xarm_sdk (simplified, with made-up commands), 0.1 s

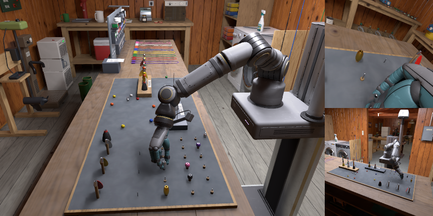R 532 335 36, -22 22 -95, 71 71 0, 5, tips 13 27 105, 13 52 106, 5 36 62. Base. Camera 572 907 535, -5 -88 -46, -100 6 0
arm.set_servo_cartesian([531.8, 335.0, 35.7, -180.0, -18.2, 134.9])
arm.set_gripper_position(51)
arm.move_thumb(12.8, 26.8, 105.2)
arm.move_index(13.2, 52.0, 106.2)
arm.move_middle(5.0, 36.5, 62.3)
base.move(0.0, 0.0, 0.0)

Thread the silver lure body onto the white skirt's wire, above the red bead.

arm.set_servo_cartesian([532.0, 334.8, 35.7, -180.0, -18.1, 134.8])
arm.set_gripper_position(0)
arm.move_thumb(13.0, 30.6, 104.0)
arm.move_index(13.0, 49.0, 105.6)
arm.move_middle(5.0, 36.5, 60.3)
base.move(0.0, -0.1, 0.0)
